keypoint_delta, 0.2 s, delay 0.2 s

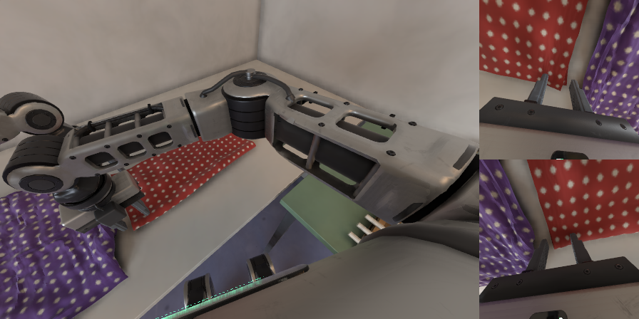R -246 383 132, 3 100 1, 76 -3 65, 42. L -350 382 247, 4 100 4, -76 5 -65, 42. Base. Head -17 52. Camera 1213, 0 78 62, 100 0 0

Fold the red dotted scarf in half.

R500517499500500501500499501 L501517500500500500500500500
